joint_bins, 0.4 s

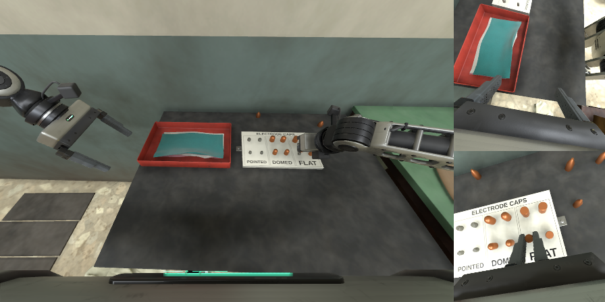R joints 71 68 -93 123 42 -63 70, 446 -267 51, 52 -1 -86, -3 -100 0, 15. L joints 91 83 -97 107 122 -73 -76, 369 295 145, -3 -57 -82, -100 6 0, 109. Torso joints 393. Base. Head 0 52. Camera 115 0 459, 61 0 -79, 0 -100 0

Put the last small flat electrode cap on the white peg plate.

127 127 127 127 126 129 129 0 128 128 128 128 128 128 128 252 128 128 128 128 128 128
